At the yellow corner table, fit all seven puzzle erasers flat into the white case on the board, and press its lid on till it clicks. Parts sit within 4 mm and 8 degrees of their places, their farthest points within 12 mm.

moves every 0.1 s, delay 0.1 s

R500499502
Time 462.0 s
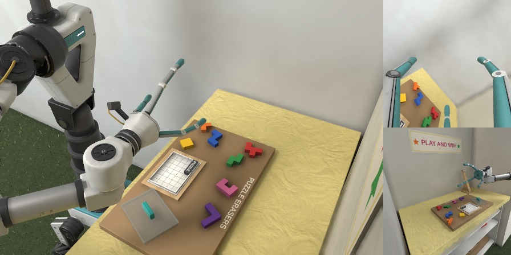C541 R484632432546507588584464459175t500404700i583548700m417548700e365631344

R499496502
R499489502e497491501
R499480502e496483502
R499471502499500499500e497475503
R499466502e497472503
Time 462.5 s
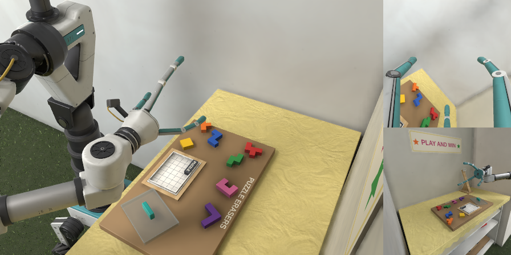C541 R484628432546507588584464459175t500404700i583548700m417548700e365627344

R500466501e497471502
R500468501e498473502
R500473502e498475502
R500474502e498475502
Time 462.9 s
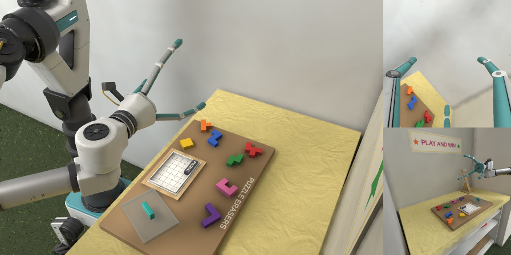C541 R484617432546507588583463459175t500404700i583548700m417548700e364617345

R500475502e497475502
R500477501e497475502
R500483501500500501500e497477502
hold
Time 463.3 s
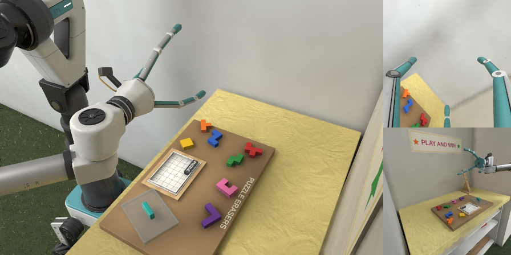C541 R484609432546507588584463459175t500404700i583548700m417548700e364609346

hold
hold
hold
hold
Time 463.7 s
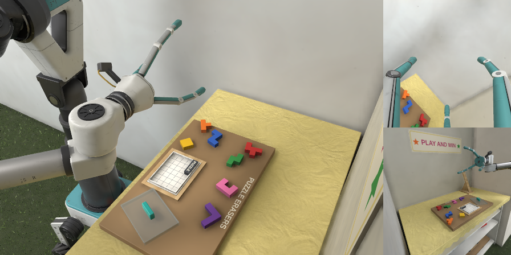C541 R484608432546507588584464459175t500404700i583548700m417548700e364608346

hold
R506497505501502500500t500503500i497499500m503499500
R514497508503505500500t500509500i492496500m508496500
R525497513505509501500t500512500i490494500m510494500
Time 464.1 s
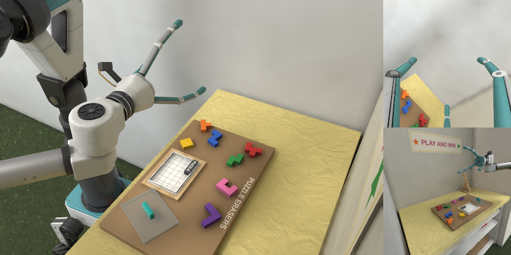C541 R486607433548506587583465457170t500408700i579546700m421546700e366609346

R533499516506512502500t500511500i491494500m509494500
R541502519507516504500t500511500i491494500m509494500
R546506522507519506500t500511500i491495500m509495500e526512503
R547512523505521508500t500511500i490495500m509495500e530506502
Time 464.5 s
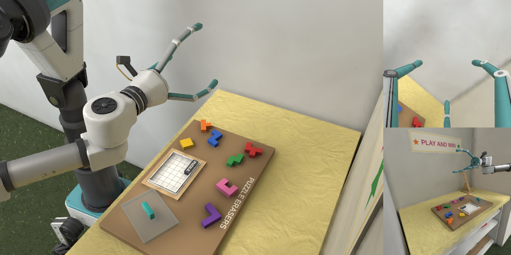C541 R501607438562501579576472441140t500424700i566538700m434538700e374615347

R543519524503521511500t500511500i490495500m510495500e532502502
R537528523500520513500t500511500i490494500m510495500e532505504
R531534522498519515500t500511500i491494500m510494500e533507506
R522542522495518516500t500511500i490494500m510494500e532505506
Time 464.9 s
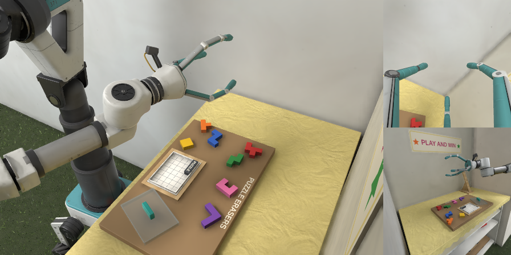C541 R516616444578509562563483424111t500439700i554531700m446531700e386616348

R515545521493517517500t500511500i490494500m510494500e534502507
R507546519491515517500t500511500i490494500m510494500
R500547517489513517500t500512500i490494500m510494500
R493547514486511517500t500512500i490494500m510494500
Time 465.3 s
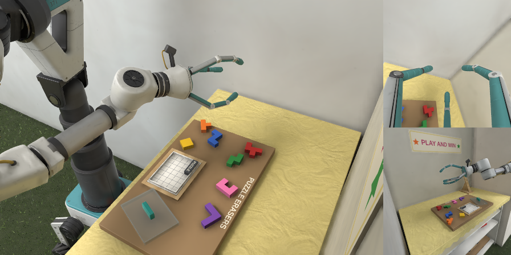C541 R520634449584530546551488415081t500454700i541523700m459524700e398617351

R488546511485510517500t500512500i489494500m510494500
R483544507483509516500t500512500i489494500m511494500e529493508
R479543504482508515500t500506500i495497500m505497500e528493509
R475540500481507515500t500504500i495497500m505497500
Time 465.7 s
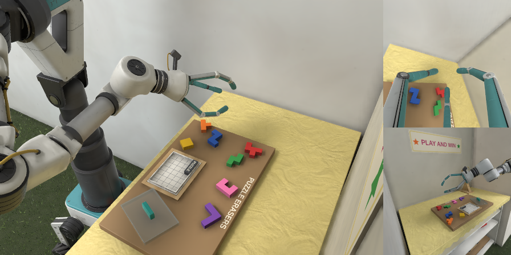C541 R515651450580553529544481412052t500469700i529517700m471517700e409616354

R473537498480506514500t500505499i495497499m505497499
R473530495481505513500t500513497i485491496m515491496
R476524494483504511500t500499500i499500500m501499500
R481517494486503508500t500495501e515494505
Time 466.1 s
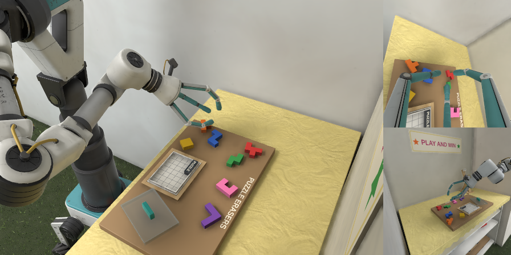C541 R506664448572569511543469415031t500477698i519511698m481511698e418616358

R485512495490501506500i507504502e510495504
R491506497493501504500e506496501
R495502499e502498500
hold
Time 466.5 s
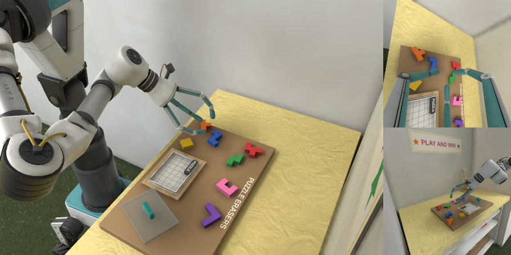C541 R502668446568574503544463418046t500470700i525515700m475514700e421615359

R499499502500500500500
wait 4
R500499502
R499499503
hold
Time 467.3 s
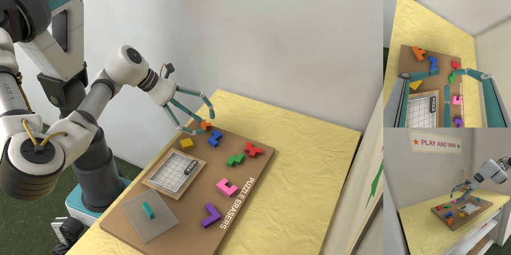C541 R502668446568574503544464418046t500470700i525515700m475514700e422615359

hold
hold
R501500502500500502500t500503500i497499500m503499500
R502502503500501505500t500505499i494497499m506497499
R505505504500502509500t500517495i479488493m521488493
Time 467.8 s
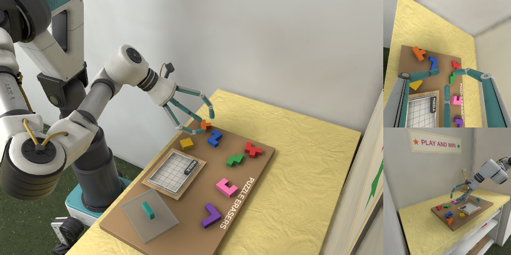C541 R502668446567574503544464418043t500472699i524514700m476514700e423614360

R506509506500503512500t500504499i496497499m505497499
R508511507500503515500t500496502i506503502m494503502
R508513508500503518500e525485514
R509515508499504520500
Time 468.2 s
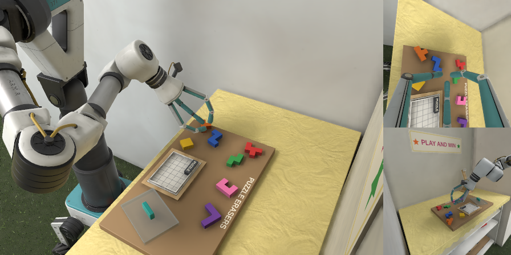C541 R503672447555583502546471416032t500476699i519511699m481511699e430611363

R509516508499504521500
R509517509500504521500
R510517508500504521500
R510517508501504521500
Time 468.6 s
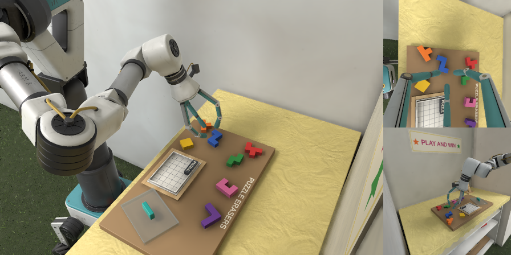C541 R505679450533594500548483414038t500474700i522513699m478513699e440608370

R510518508500504520500
R509516508500503518500e521497522
R507514507500503515500
R505510505500502512500
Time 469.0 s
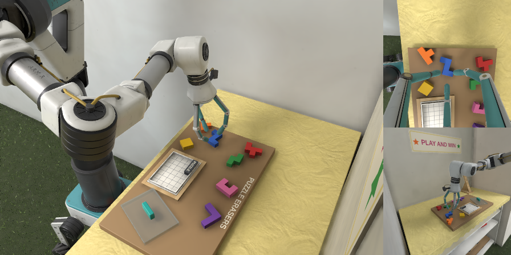C541 R507686452510599500547495412038t500474700i522513699m478513699e448607378

R503508504500502509500
hold
hold
hold
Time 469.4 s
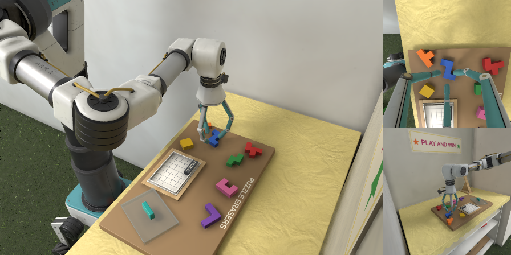C541 R508688453500600500545500411038t500474700i522513699m478513699e451607382

R500499501500500500500
hold
hold
R500506501t500503500i498499500m502499500
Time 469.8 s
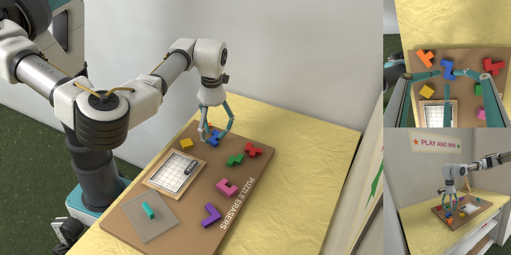C541 R508688453500600500545500411038t500474700i522513699m478513699e451607382

R501512500t500505500i496498500m504498500
R501512500t500505500m504498500
Rt500505500i496498500m504498500
Rt500505500i496498500m504498500
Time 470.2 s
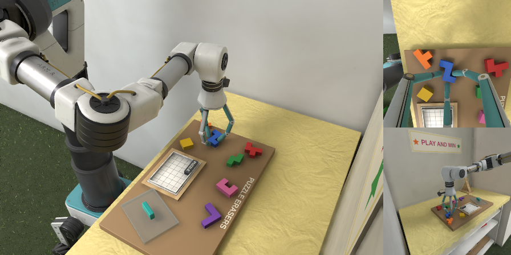C541 R509692452500600500545500411028t500480700i518511699m482510699e451609382

Rt500505500i496498500m504498500
Rt500505500i496497500m504498500
Rt500506500i496497500m504497500
Rt500503499i497498499m503498499
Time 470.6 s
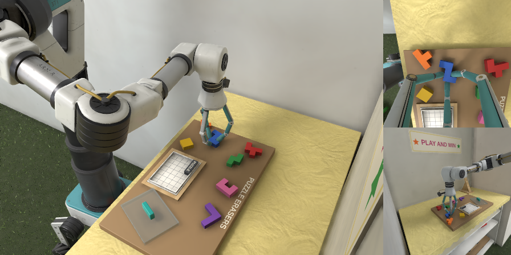C541 R508692453500600500545500411020t500485700i515509700m485509700e451609382

Rt500504498i494497498m506496498
Ri494496497
hold
Rm505497498
hold
Rt500505499
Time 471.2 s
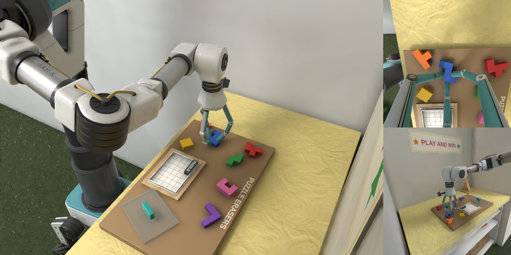C541 R508692452500600500545500411019t500485700i514508699m486508700e451609382

Rt500505498
Rm506497498
hold
R499494501
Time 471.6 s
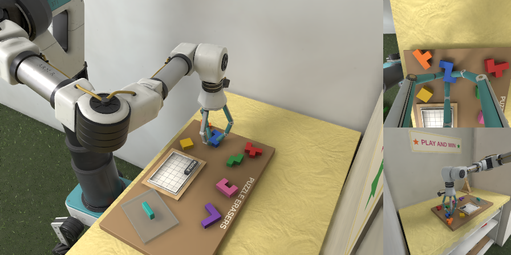C541 R508692452500600500545500411019t500485699i515509699m486509699e451609382

R499489501
R498483500
R497481498
R491484493500499500500
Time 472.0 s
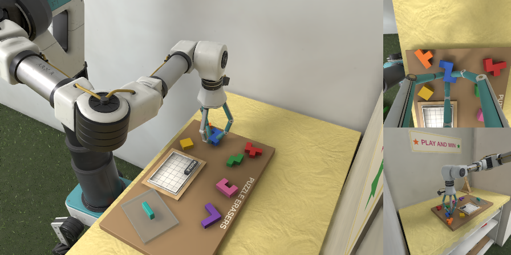C541 R508689452500600500545500411019t500485699i515509699m486509699e450607381

R483488487500497500500
R472493478500494500500e478493472
R464494470500491500500e470492465
R459496466500490501500e465492462
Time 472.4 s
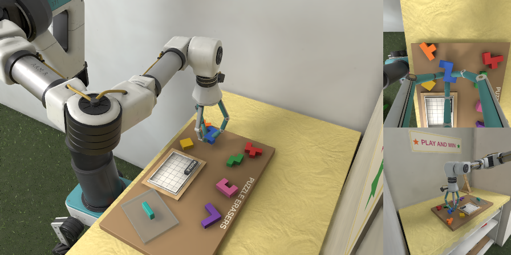C541 R502685447500600500549500413019t500485699i515509699m486509699e444605373

R457498464500489501500
R456501464500489501500
R458503465500490500500
R463505471499491500500
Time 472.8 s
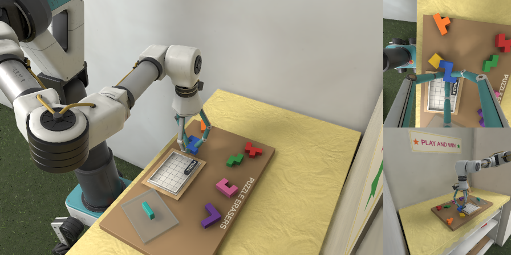C541 R487685435500600501560500420019t500485699i515509699m486509699e429604361

R472505478499493501500
R483503488
hold
hold
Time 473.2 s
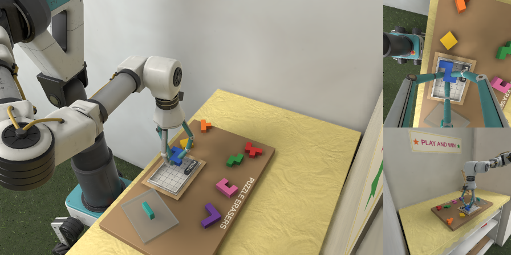C541 R478686427500600500566500425019t500485699i515509699m486509699e422604356

hold
hold
R500499501
hold
R500499500
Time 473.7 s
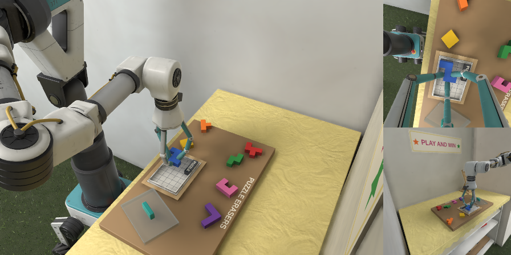C541 R478686427499600500566500425019t500485699i515509699m486509699e422604356

Rt500504499i493497498m505495497
hold
R500499501500500499500
Rm506497498
hold
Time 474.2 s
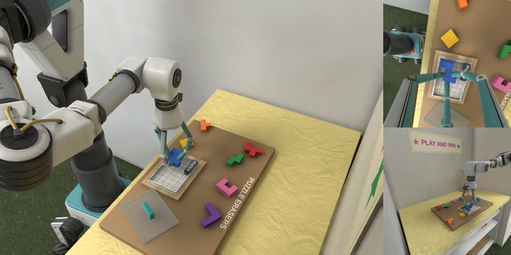C541 R478686427500600500566500425019t500485699i514509699m485508699e421604356

hold
R500502502500498500500t500503500i495497499m505497499
R501506502500497500500i496497499m505498499
R500510502500497500500
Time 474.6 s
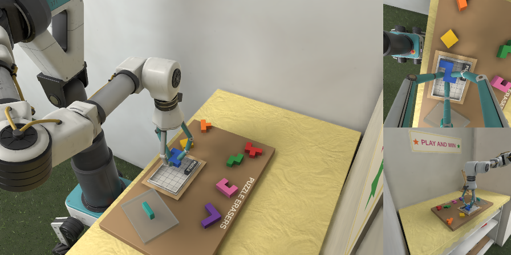C541 R478687427500600500566500425019t500485700i514509699m486508699e421604356

R500512502t500503499m504498499
R499509502
R499506503
hold
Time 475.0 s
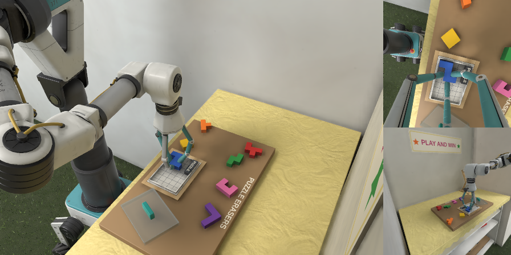C541 R478691427500600500568500427020t500485700i515509700m486509699e422606357

hold
R500499502
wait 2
Rt500502499i497498499m503498499
R499500501t500501500i499499500m501499500
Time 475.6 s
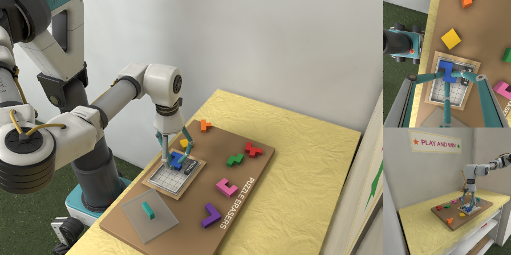C541 R478691428500600500568500427020t500485700i515509700m485509699e422607357

Rt500499500i501500500m499500500
Rt500499500i501501500m499501500
Rt500498500i502501500m498501500
Rt500497500i502501500m498502500
Rt500494500i504502500m496502500
Ri502501500m498501500
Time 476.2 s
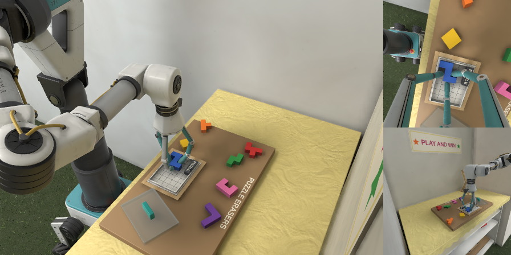C541 R478691428500600500568500427028t500480700i518511700m482511699e422607357

hold
R500498501t500498500i501501500m499501500
R500492501t500497500i503501500m497502500e500492498
R501485501
R505484498500496500500i502501500m498501500
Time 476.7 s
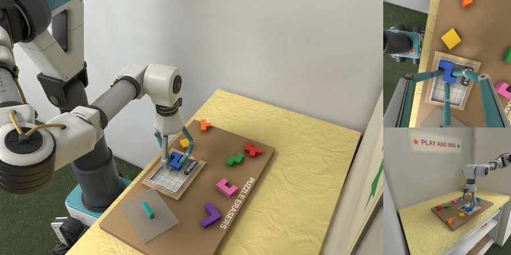C541 R478690427500600500568500427036t500475700i521512700m479512699e422605356

R510489494500490500500
R518494488500482500500
R525496484500476500500
R534496479500468500500
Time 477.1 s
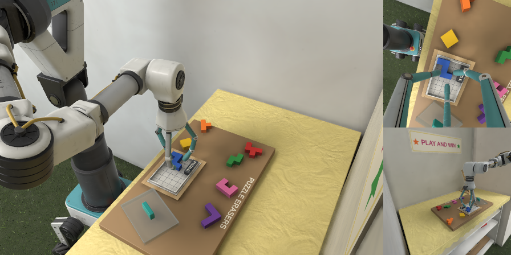C541 R482687425500600500577500436038t500475700i522513700m478513700e423602356

R540496475499462500500
R544498472499458500500
R546499471499456500500e513490507
R546501470500456500500e514490508
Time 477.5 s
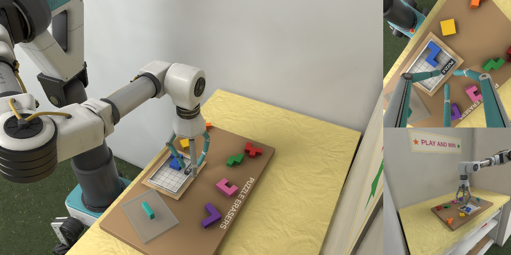C541 R496686415499600500597501476038t500475700i522513700m478513700e427599358

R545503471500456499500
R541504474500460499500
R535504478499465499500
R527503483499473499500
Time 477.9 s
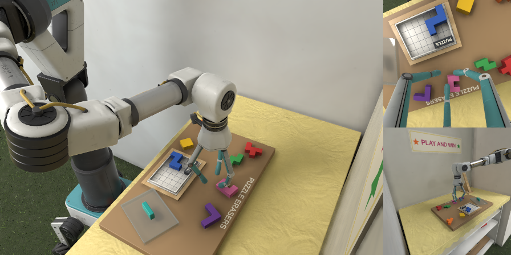C541 R511688405499600501597500525038t500475700i522513700m478513700e433597362

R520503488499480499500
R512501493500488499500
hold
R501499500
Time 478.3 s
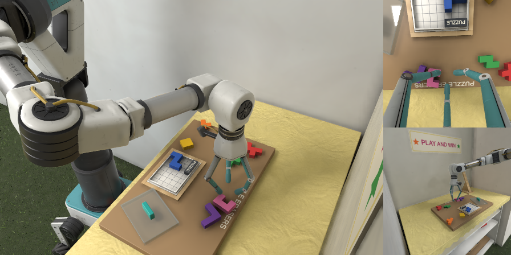C541 R518689400500600500589500547038t500475700i522513700m478513700e435598364

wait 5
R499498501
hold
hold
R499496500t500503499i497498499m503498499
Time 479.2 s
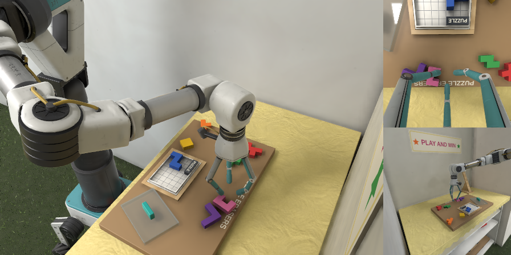C541 R518689400500600500588500547038t500475700i522513700m478513700e435598363

R498494498t500504499i495497499m504497499
R498493493500499500500t500502499i497498499m502498499
R497496487500498500500t500499501i501501501m499500501
R496499478500497500500t500499501i502501501
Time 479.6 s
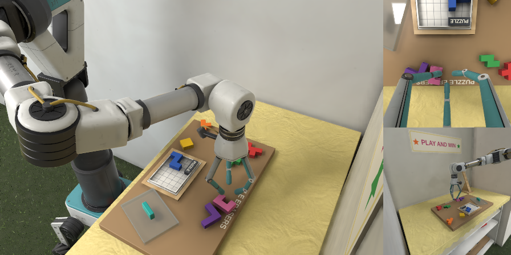C541 R517687398500600500588499548031t500477699i518511699m481511699e434597362

R494502472499496500500m499501501e489498491
R494503472499496500500
R495503478499496500500
R497501487
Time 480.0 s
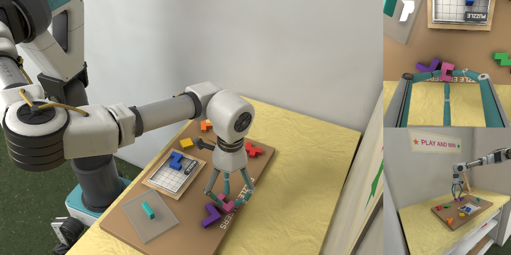C541 R515688388500600500586500552033t500477700i520511700m480512700e430596360

hold
hold
hold
R500505502
R500511502
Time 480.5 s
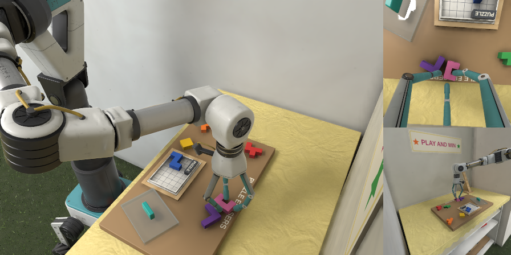C541 R515689387500600500585500553033t500477700i520511700m480512700e429597359

R500511502
hold
R500500502500500500500
hold
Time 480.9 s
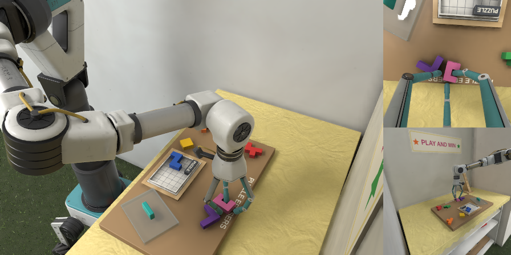C541 R515692387500600500585500553033t500477700i520511700m480512700e430598360

hold
Rt500503500i497498500m503498500
R499498501t500506500i495497500m505497500
Ri495497500
Rt500506500i495497500m505497500
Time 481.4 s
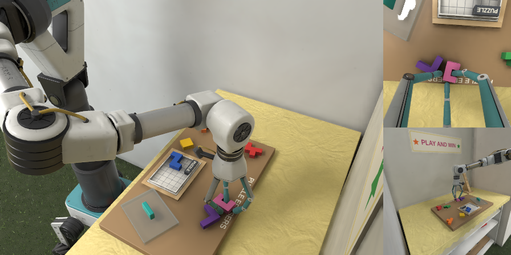C541 R515692387500600500585500553025t500481700i516509700m483509700e430598360

Rt500506500i495497500m505497500
Rt500501500i499499500m505497500
Rt500504498i494496497m505497498
Rt500506498i492495497m506496497
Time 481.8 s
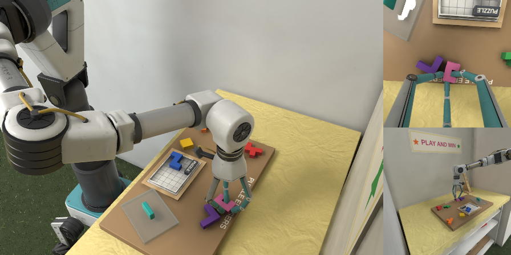C541 R515692387500600500585500553020t500483700i515508701m486508701e430598360

Rt500506498i492496497m506497497
hold
hold
hold
